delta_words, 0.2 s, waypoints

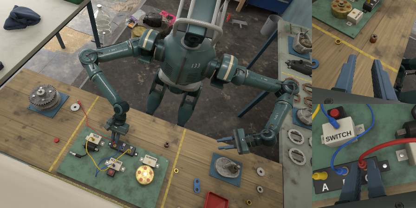R -130 941 310, -18 83 -52, -93 2 36, 11. L 402 820 270, -82 57 1, 1 0 100, 26. Base. Camera 1039, 9 86 51, 99 -10 0

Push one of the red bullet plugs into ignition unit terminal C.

R left 1 down 5 tipnear 1 ccw 1 tipleft 1 close 11 L down 1 B500500500
